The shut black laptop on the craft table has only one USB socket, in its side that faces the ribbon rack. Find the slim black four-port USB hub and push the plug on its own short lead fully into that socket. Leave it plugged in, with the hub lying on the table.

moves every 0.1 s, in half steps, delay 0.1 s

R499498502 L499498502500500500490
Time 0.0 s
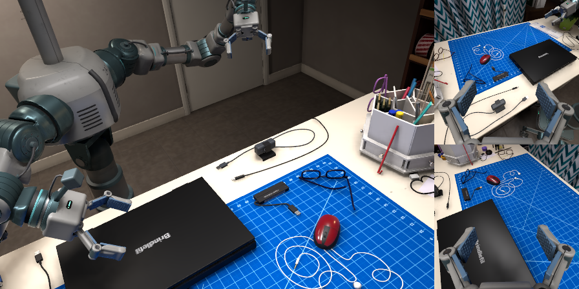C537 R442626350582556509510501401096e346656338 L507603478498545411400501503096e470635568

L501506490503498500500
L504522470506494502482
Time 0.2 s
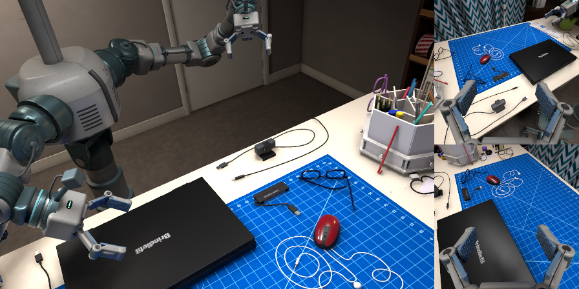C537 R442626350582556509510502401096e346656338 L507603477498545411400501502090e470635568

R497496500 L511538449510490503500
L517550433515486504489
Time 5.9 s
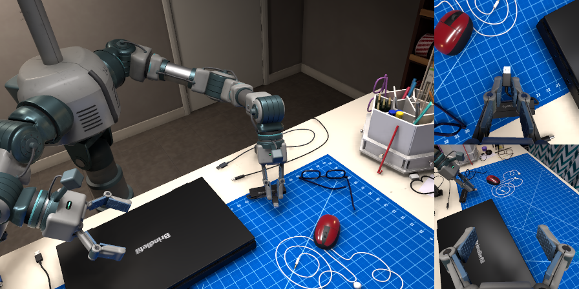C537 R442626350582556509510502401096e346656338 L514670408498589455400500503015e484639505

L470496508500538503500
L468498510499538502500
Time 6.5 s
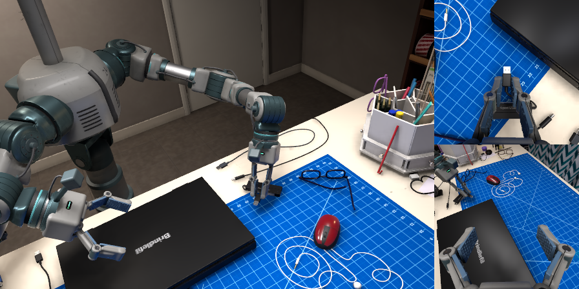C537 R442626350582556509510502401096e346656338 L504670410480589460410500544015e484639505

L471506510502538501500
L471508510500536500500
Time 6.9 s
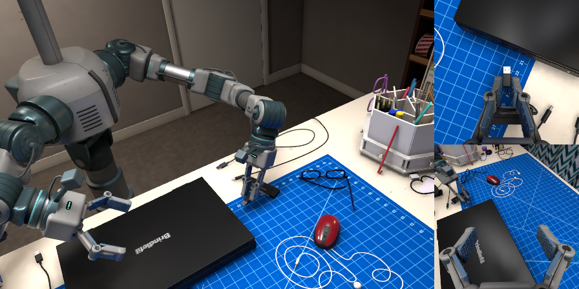C537 R442626350582556509510502401096e346656338 L497673412468589468428499570015e483639502

L478514508500534500500
L485508506500522500500
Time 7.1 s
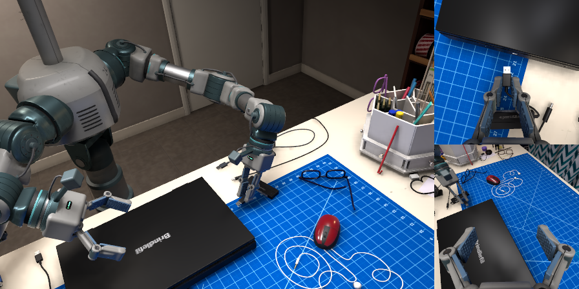C537 R442626350582556509510502401096e346656338 L495675413464589473438499579015e483639500

hold
L499496504
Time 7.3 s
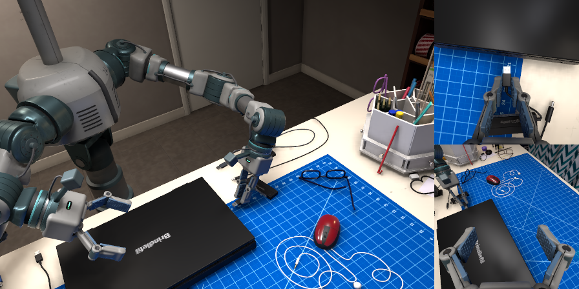C537 R442626350582556509510502401096e346656338 L494675413463589475443499582015e482639500

hold
L499496502
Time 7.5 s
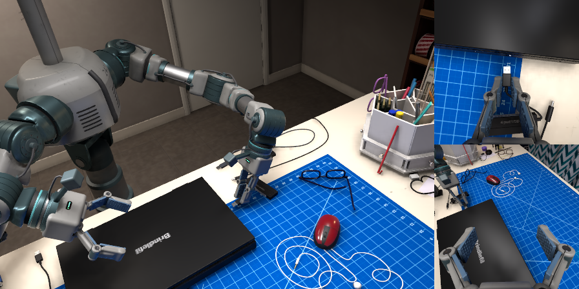C537 R442626350582556509510502401096e346656338 L494675413463589475444499583015e483639500

L490496494505498491500
L479496488508498484500
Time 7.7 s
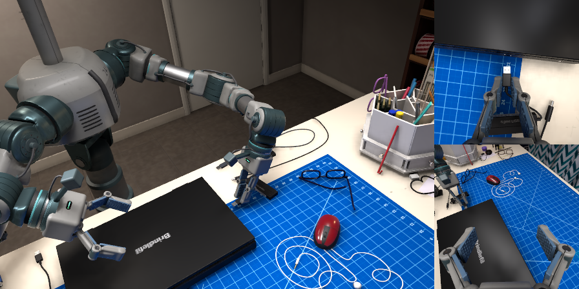C537 R442626350582556509510502401096e346656338 L494675413463589475443499582015e483639500

L477494486507498482500
L482496490505498488500
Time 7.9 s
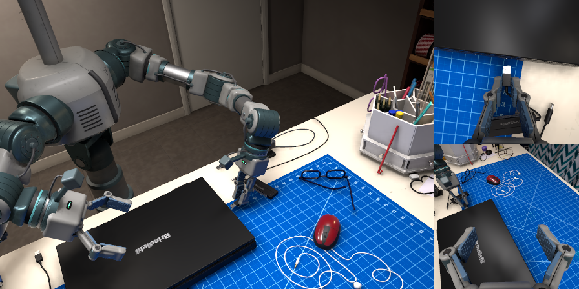C537 R442626350582556509510502401096e346656338 L492675411468592478443500582015e483638499

L488496495
L490496499501500498500
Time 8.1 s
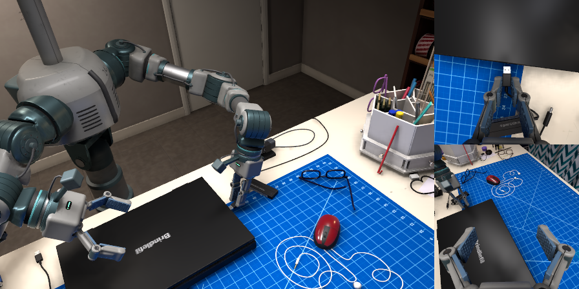C537 R442626350582556509510502401096e346656338 L489675410473594480442501582015e482638498

L492494504
L493494505
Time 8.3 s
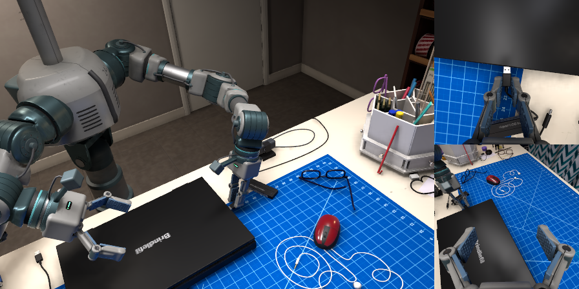C537 R442626350582556509510502401096e346656338 L489675410474594480442501582015e482637498

L493494505
L495494503499502502500
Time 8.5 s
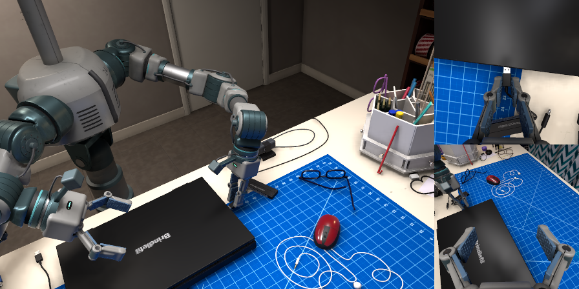C537 R442626350582556509510502401096e346656338 L488675410474594480442501582015e483638498

L497496503496506507500
L499498502491510514500
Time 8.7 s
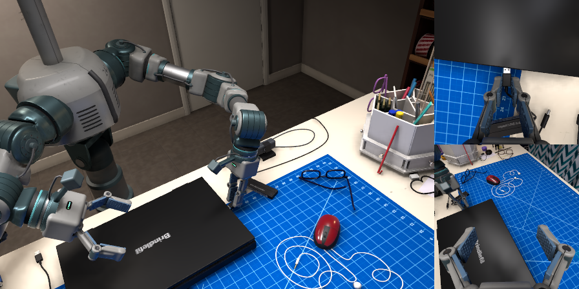C537 R442626350582556509510502401096e346656338 L488675410473594480443501582015e482638498

L498502499489512517500
L498502499490512515500
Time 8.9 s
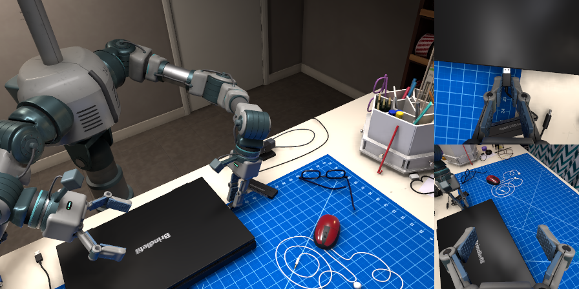C537 R442626349582556509510502401096e346656338 L489675410469593479445501584015e482638498

L498500499494506508500
hold
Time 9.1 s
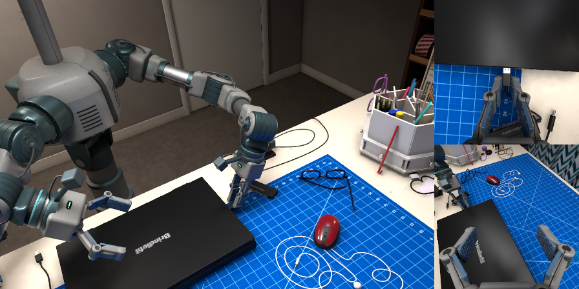C537 R442626350582556509510502401096e346656338 L489676409461589477449501586015e482639497

hold
L496498499499500502500
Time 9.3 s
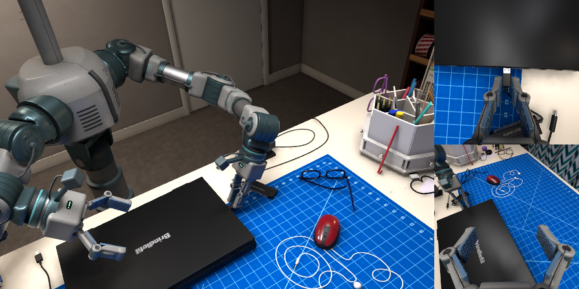C537 R442626350582556509510502401096e346656338 L489676409461589476449501586015e482639497

L493498499
L490498497497500503500
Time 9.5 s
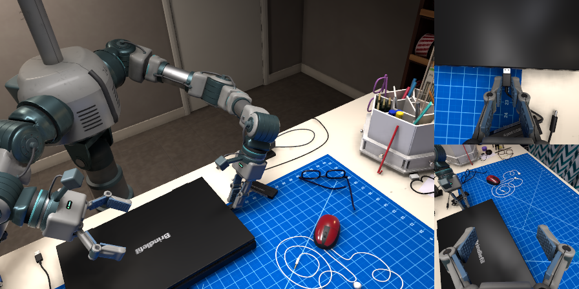C537 R442626350582556509510502401096e346656338 L489676409461589476450501586015e482640497

L487498494
L485498493
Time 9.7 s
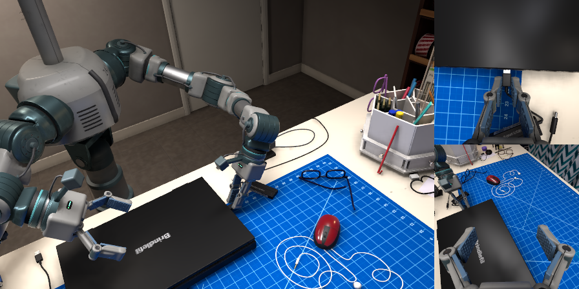C537 R442626350582556509510502401096e346656338 L488676409460588476449501586015e481640497

L482496490
L479496491
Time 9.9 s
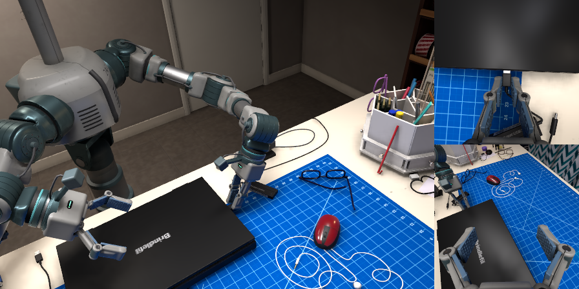C537 R442626350582556509510502401096e346656338 L488676409460589476449501586015e481640496

L479498491
hold
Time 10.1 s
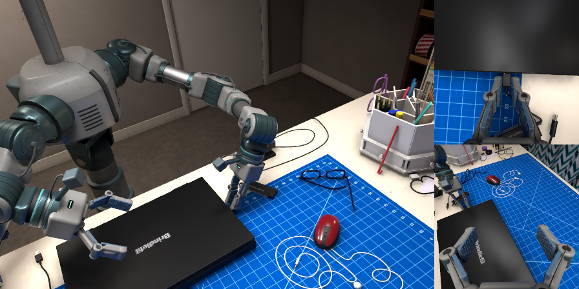C537 R442626350582556509510502401096e346656338 L487676408461589476449501586015e481640496

L487498494
hold
hold
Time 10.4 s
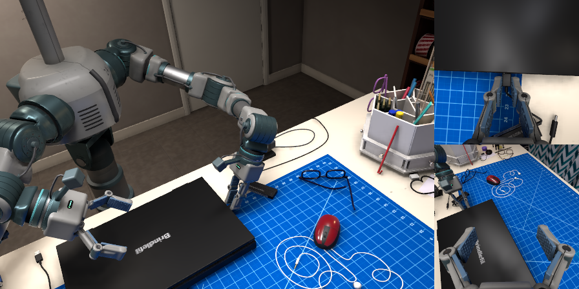C537 R442626350582556509510502401096e346656338 L487676408461589476449501586015e481640496

L491498498
L496498502
L499496504
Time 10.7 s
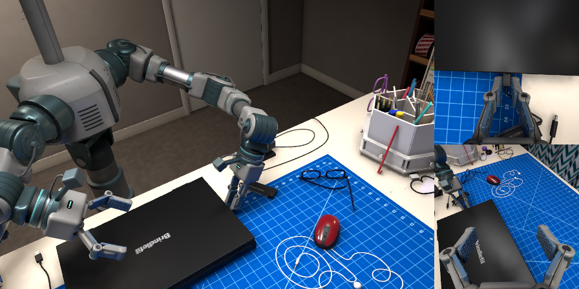C537 R442626350582556509510502401096e345656338 L487676408460588476449501586015e481640496

L502496507
L502496507
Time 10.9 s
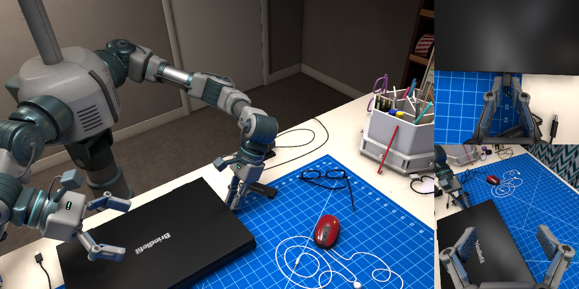C537 R442626349582556509510502401096e345656338 L487676408460588476450501586015e481640496

hold
L502496507
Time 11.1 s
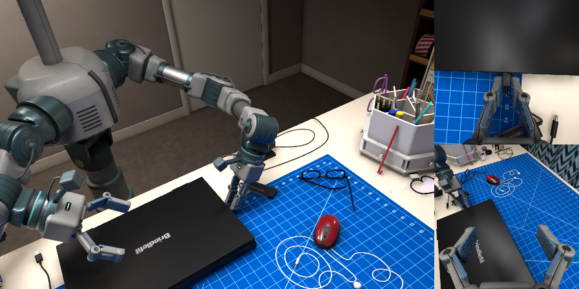C537 R442626349582556509510502401096e345656338 L487676408460588475450501586015e481640497

hold
hold
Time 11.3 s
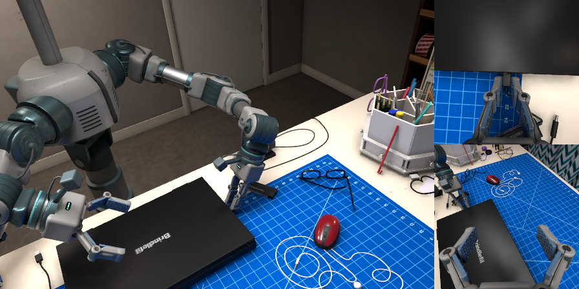C537 R442626349582556509510502401096e346656338 L487676408459588475450501586015e481640497

L501496506
L499496504500500500515
L497496503
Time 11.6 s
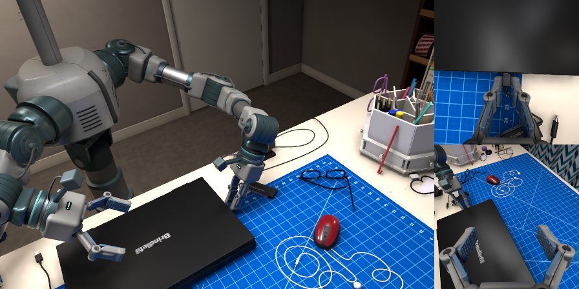C537 R442626349582556509510502401096e346655338 L487676408459588475450501586015e481640497

hold
hold
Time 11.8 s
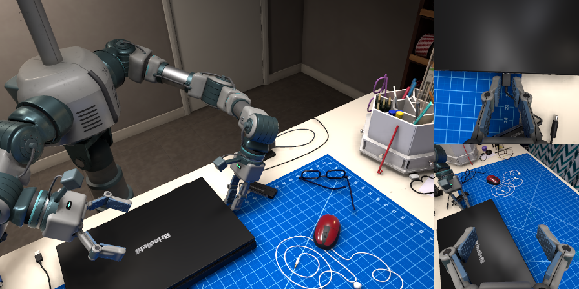C537 R442626350582556509510502401096e346655338 L487676408459588475450501586027e481640497

hold
L500482503
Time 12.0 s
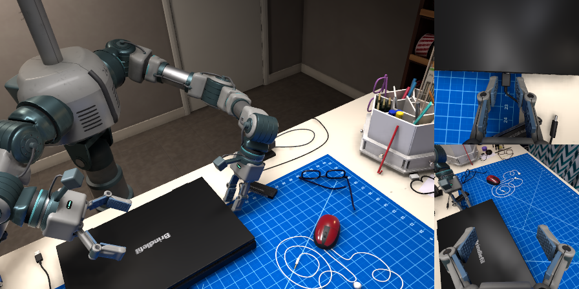C537 R442626350582556509510502401096e346655338 L487676408459588475450501586030e481640497

L503462505
L512440510e505476494
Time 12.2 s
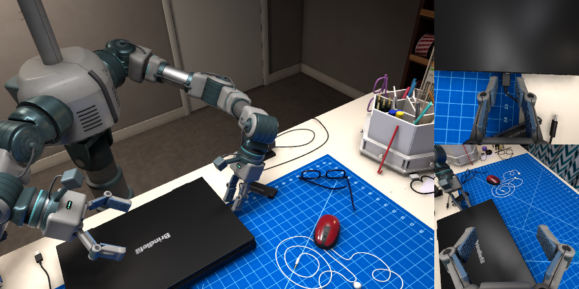C537 R442626350582556509510502401096e346656338 L487673408459588475450501586030e482638497

L520422517
L527412520
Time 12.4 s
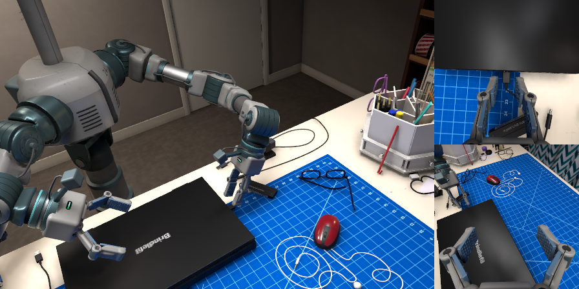C537 R442626350582556509510502401096e346656338 L488669409460588475450501586030e482637497

L532410524
L532418524e513440497
